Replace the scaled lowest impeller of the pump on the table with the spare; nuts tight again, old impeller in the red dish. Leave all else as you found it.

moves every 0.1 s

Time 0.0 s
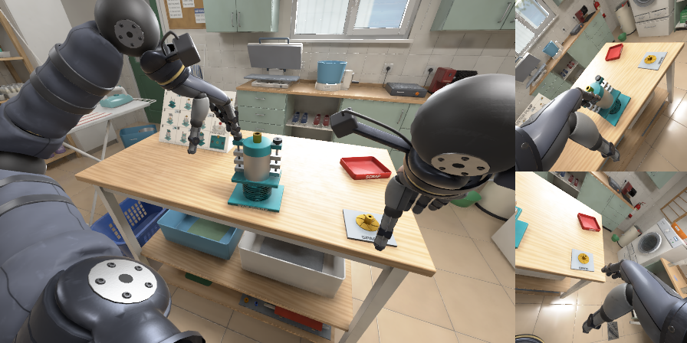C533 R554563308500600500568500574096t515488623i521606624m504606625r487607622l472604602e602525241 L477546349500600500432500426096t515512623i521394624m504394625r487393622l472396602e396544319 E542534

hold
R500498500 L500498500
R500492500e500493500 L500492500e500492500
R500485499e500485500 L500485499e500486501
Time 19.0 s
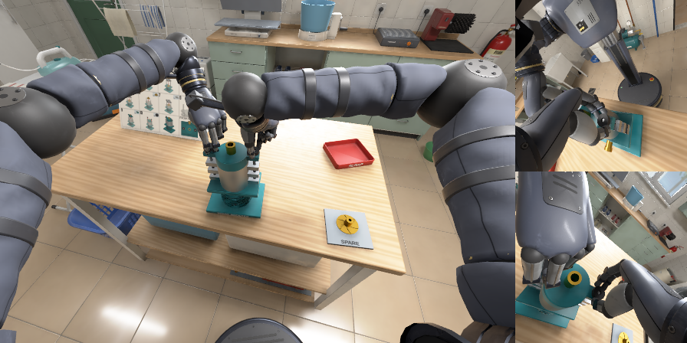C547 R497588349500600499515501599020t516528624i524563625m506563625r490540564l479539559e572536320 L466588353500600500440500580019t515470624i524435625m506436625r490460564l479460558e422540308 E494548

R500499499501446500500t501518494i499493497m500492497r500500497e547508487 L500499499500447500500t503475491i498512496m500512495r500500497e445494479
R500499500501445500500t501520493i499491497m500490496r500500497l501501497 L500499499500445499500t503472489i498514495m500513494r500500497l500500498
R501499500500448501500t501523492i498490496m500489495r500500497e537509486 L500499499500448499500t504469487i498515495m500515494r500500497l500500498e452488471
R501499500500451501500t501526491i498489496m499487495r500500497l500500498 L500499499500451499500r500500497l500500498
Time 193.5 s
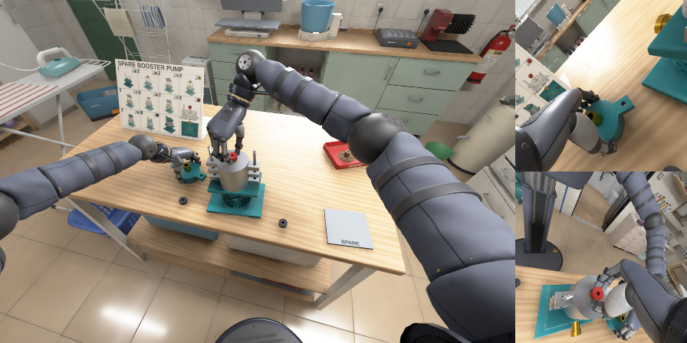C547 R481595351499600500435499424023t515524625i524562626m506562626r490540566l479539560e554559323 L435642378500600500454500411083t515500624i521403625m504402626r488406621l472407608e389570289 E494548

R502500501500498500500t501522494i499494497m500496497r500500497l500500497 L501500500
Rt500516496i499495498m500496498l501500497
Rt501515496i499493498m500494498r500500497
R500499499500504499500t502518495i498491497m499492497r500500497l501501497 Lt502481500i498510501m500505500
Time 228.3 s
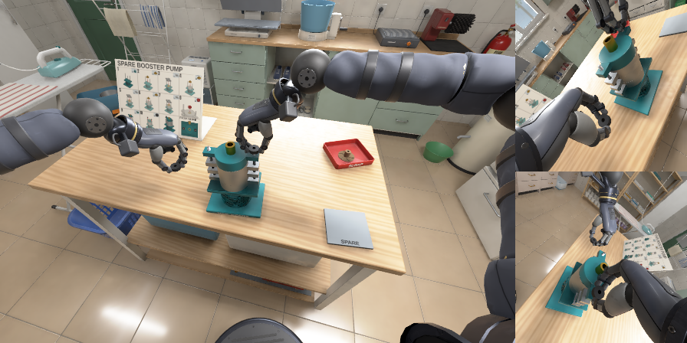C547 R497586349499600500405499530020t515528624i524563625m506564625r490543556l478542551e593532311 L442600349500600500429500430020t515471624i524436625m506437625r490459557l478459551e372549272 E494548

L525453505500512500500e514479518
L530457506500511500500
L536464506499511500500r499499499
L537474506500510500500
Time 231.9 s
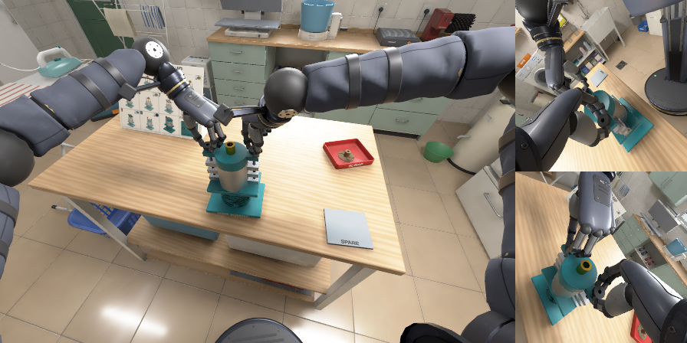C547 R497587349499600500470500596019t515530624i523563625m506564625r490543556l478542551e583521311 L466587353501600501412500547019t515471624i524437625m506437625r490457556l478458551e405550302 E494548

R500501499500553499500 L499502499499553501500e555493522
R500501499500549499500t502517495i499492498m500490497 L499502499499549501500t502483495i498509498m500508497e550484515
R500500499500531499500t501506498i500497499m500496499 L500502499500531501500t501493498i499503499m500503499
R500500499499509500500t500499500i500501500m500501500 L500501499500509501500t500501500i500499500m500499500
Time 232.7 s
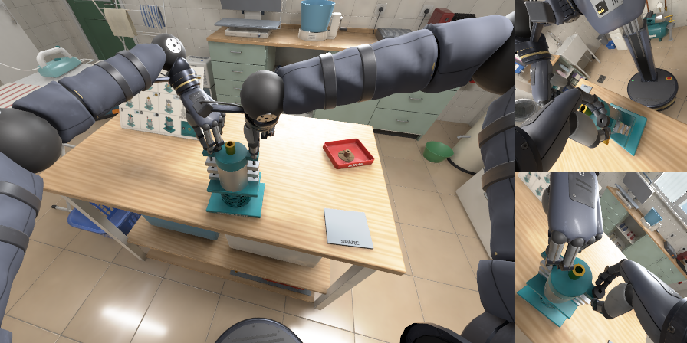C547 R497587349500600499497501600025t516526624i523567625m506567626r490543556l478542551e579520313 L466588353499600500427499569025t514474624i523434625m507434625r490457556l478458551e410546304 E494548

R500499499501450500500i500505500r500500504l501498505e537512490 L499498500500449499500t501503500r500502506l500501503e452496474
R500499500501456501500i500502500r500499504l500499504 L499498499500455499500r500501504l501503504
R500498501500459501500r500498506l500499503 L500499499500459499500r500502506l501502505
R500499501500461501500r500497504l501498503 L500500500500461499500l500500503e475487479
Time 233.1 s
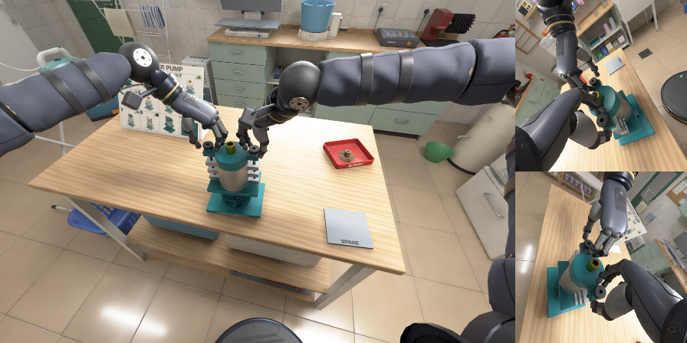C547 R497587348501600500426501568033t515523624i523571625m506571626r490542561l478540555e591526310 L466587353500600500400500496033t515477624i524430625m507429625r490459562l479461555e393544294 E494548

R500499501500462502500r500498503l501498503e510529505 L500499501500462500500r500502503l500500503e481477479
R500499501500462501500r500500502e505542509 L500499500500462500500r500500502
R501499501500461500500r500500502e496547512 L500499499500462500500l501501502
R501500501500461500500l500501501e488543512 L500499500500462499500
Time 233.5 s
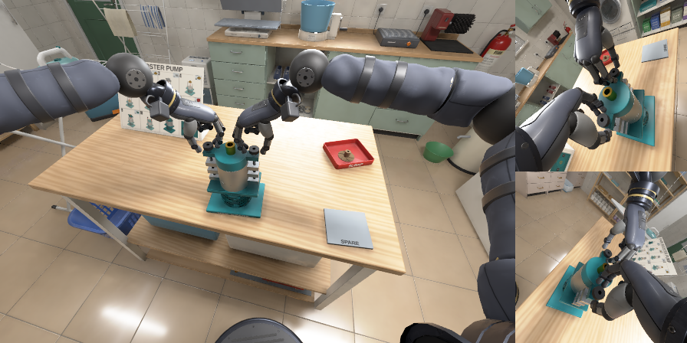C547 R497587349500600500401500517033t515523624i523571625m506571626r490540565l479538558e592542313 L466587353499600499418499442033t515477624i524430625m507429625r490460565l478461559e387534287 E494548

R500500500500462500500t500504500i500496500m500494499l500501502 L500499500501462499500t500496500i500505500m500504500
R499500500500462500500 L500500499500462500500
R499500500500461500500t500504500m500495500 L500500499500461500500t500496500i500505500m500504500e511487505
R500501500500458500500t500504500i500496500m500496500 L500500500500458500500t500497500i500505500m500504500e513502513
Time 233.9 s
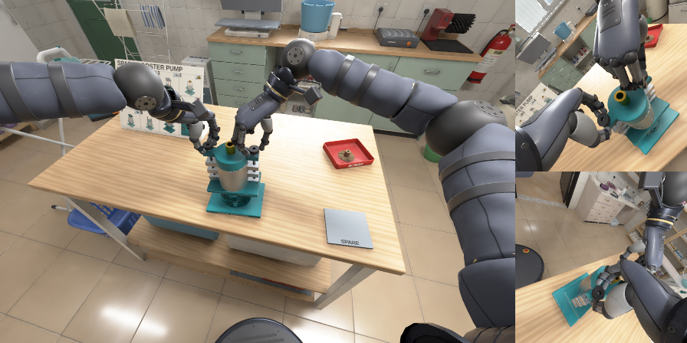C547 R497587349500600500408500460025t515526624i523567625m506566625r490540566l479539560e582551319 L466587353500600500463500407026t515474624i524434626m507433625r490459566l479461559e390525286 E494548

R500500501501452500500t500499500m500496500 L500500501499451500500t500497500i500501500m499500500
R499500501500458500500i500496500m500499500 L499500501500457500500t500497500i500499500
R499500499500477499500i500499500m500501500 L499499500501477501500t500496500m500499500
R500500499501503499500t500509498i500497499m500497498r500500499l500500499 L500499499500503501500t500494499i499506499m500504499
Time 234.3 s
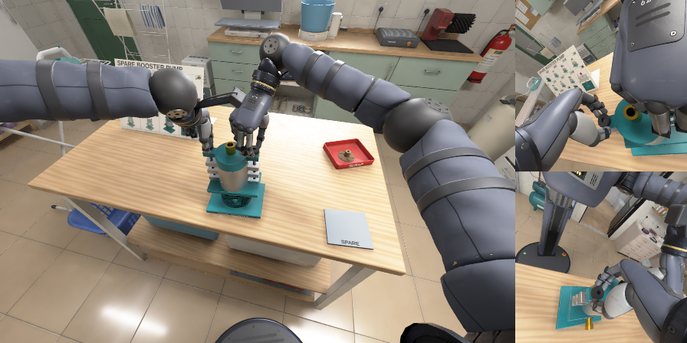C547 R497587348499600499443499418024t515525624i524564625m506564625r490540566l479539560e567552322 L466587353500600500517500401024t515473624i524434626m506433625r490459566l479461559e399524292 E494548

R501500500501530499500t501517496i499494498m500493497r500500497l500500497 L501499499499530500500t501485496i499510498m500508498r500500497l500499498
R501500500500545500500t501512497i499497499m500495498l501500497e544497489 L501500500499545500500t502478492i498514496m500511496l501500497e471515484
R500499499500546500500t503511498i499495499m500495499r500500497 L500500500500545499500r500500497l501500497
R500499499500542501500t503513497i499494498m500494498r500500497l501501497 L500499499501542499500t503478492i498515495m500508497r500500497l501499498
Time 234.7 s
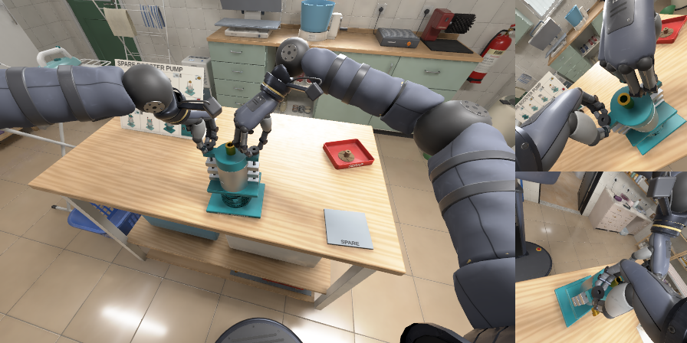C547 R497587349501600500409501459020t514528624i523564625m506563625r490540563l479539557e582551319 L466587353499600499464499407018t515470624i524435626m506437624r490460563l479461557e389529287 E494548

R500499499500540501500t504516496i499493498m499493498e531491487 L500499499501540499500t503479493l501500498
R500500499500540501500t504518495i499492498m499492497r500500497e526480487 L501499499500540499500r500500497l500500498
R500500499500540501500t504521493i499490497m499491496r500500497l500500498 L501500499500540499500l500500498
R500499498500540500500t504517495i499492498m500493497l500500498 L500499499500540499500r500499497l500500498
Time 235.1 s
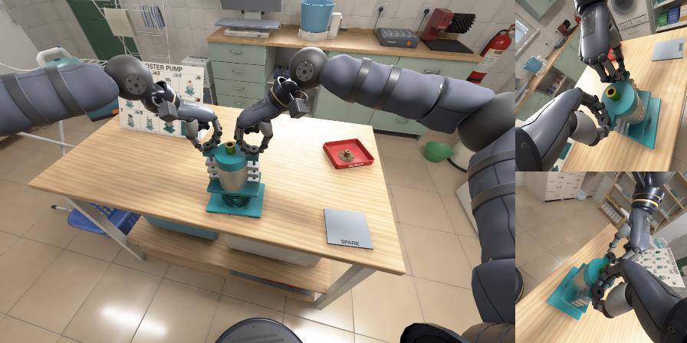C547 R497587349500600500402500518019t514529624i524564625m506562624r490540560l479540554e593544313 L466587353500600500418500443018t514470624i524436626m506437624r490460560l479460554e386538287 E494548

R500499498500541500500t504516495m500494497r500501497l500500498 L500500499500541500500
R500499498500541500500t504518494i498491497m500492497l500501498e498474496 L500500498501541500500t504482494i498513496m499507497r500499497l500499498
R499500498500541500500t504520493i498490496m500491496e490472499 L500499498501541500500t504480493i497514496m499508497
R499500498500541500500i498489496r499501499 L500500498500541500500t504479493r500499498
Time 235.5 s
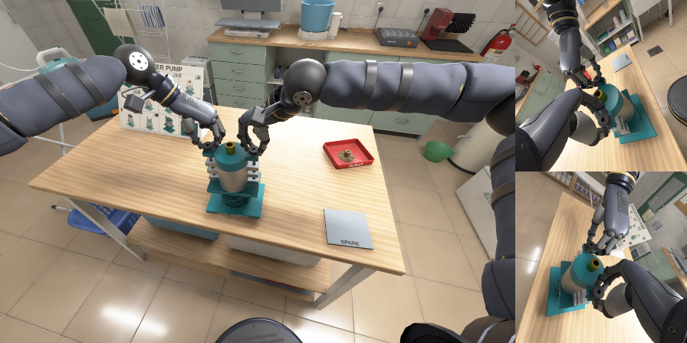C547 R497587349500600499430500571019t514529624i524564625m506562624r491541557l479541551e592534311 L466587353500600500400500501018t514470624i524436626m506437624r490459557l478460552e393546295 E494548

R499499499500543500500l500501499 L500500498500544500500t504481494m500507498l500499499
R499499499500549499500r499502499e464481510 L499500498500549500500t504479493i498515495m500508497r500499499e545501525
R499499499500554499500 L499500498500554501500r499499499
R499499499501556499500e448486511 L499500499501555501500
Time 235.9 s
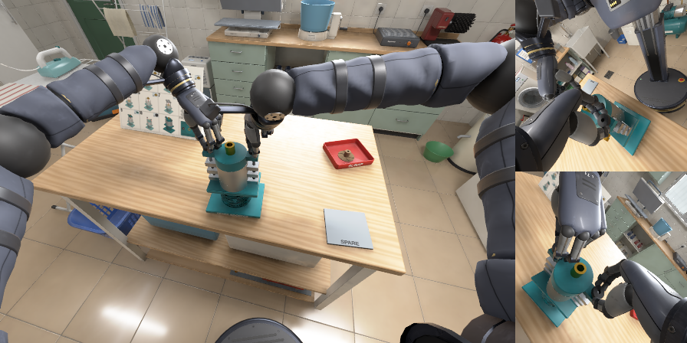C547 R497587349499600499494501600019t514529624i523564625m506562624r490543556l478542551e579527315 L466587353501600500426501567018t514470624i524436626m505438624r490458556l478459551e412548305 E494548

R499499499501547499500t503512497i499494498m500495498 L499500499500547501500t503486496i499508497m500504498e549491514
R499499499500525499500t500502500i500499500m500499500r500499500 L498499499500525501500t501498500i500501500m500501500r501500500
R499499499500499499500t500499500i500501500m500501500 L498500499501498502500t500501500i500498500m500498500
R499499499500472499500t500498500i500503500m500503500 L498500499501471502500t500502500i500497500m500497500e470500492
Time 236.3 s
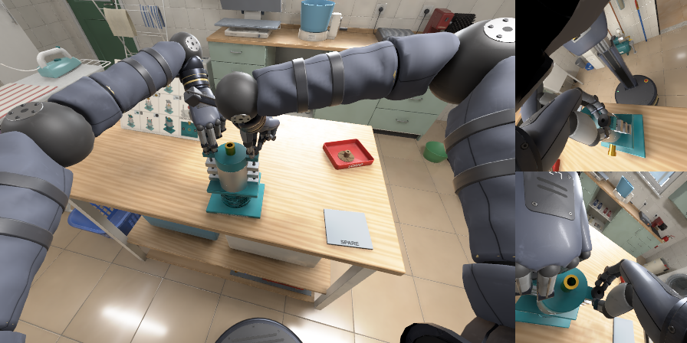C547 R497588349499600500532500595021t514528624i524565625m506563625r490542556l478542551e569525317 L466588353501600499456501590021t514472625i524435626m505437625r490457556l478459551e423546309 E494548

R499500499500453499500t500497500i500504500m500504500 L498500499500453502500t500502500i499496500m500496500
R499500499500446499500t500497500i500504500m500504500e547513489 L498500500500445501500t501504499i500493500m500494500r500501502l500501501e444500478
R500500499500447500500i500502500m500503500 L499499500500445500500t501504500i500495500m500494501r499501502
R500499499500451501500t501498500m500503500r500499502l500499502e532511489 L499499500500450500500t501503500r499502506l500502505
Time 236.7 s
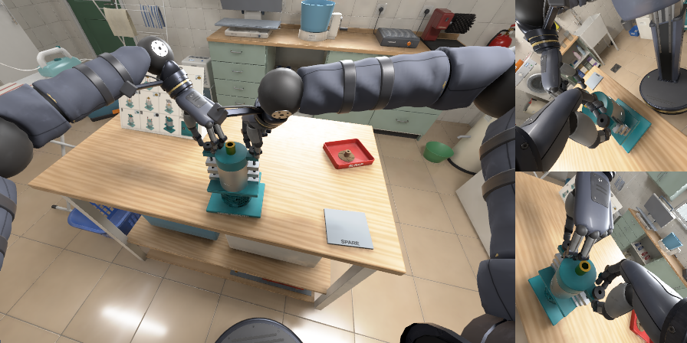C547 R497587349501600500459500591029t514525624i524569625m506568625r490542556l478542551e587530313 L466587353500600499407500537031t514476624i524429626m505431625r491458557l478459551e402546301 E494548

R501499500500456501500i500501500m500503500r500499506l501498505 L499499500501454500500i500500499m501498500r500501504l501501504
R501499501500458501500r500499505l500499504 L499500500501456500500i500501500m501500500l501502504e469488476
R500500501500460501500l501498504 L499500500501458499500r500500502l501500504e476478477
R500500501500461500500t500499500r500500502l500499504e503529505 L500500500501460499500
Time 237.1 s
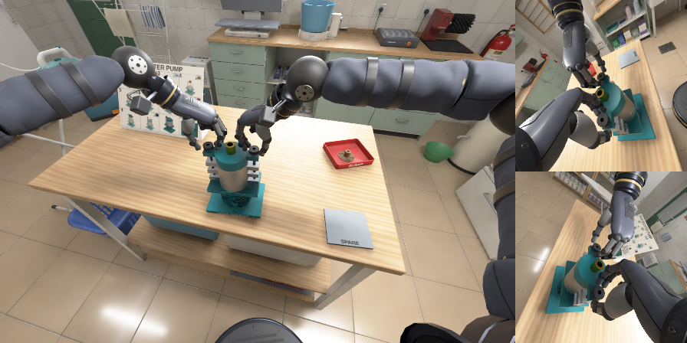C547 R497587349500600500413500549032t515524624i524570625m506570625r490540561l478540555e594535311 L466587353500600499404499473033t515478624i524429626m506429625r490459562l479461557e389540291 E494548

R500500500500461500500r500500502l501499504e495542510 L500499500500461500500r500500502l500499503
R500501500500461500500i500501501m500500501r500500502e485545513 L500499500500461500500r500500502l500500502
R501501500500461500500t500504501i500498501m500497501r500500504e480535512 L500500500501462500500t500496500i500505500m500504500r500500503
R501501500500461500500t500504500i500496500m500496500l500500501 L500500500501462500500t500495500i500506500m500505500
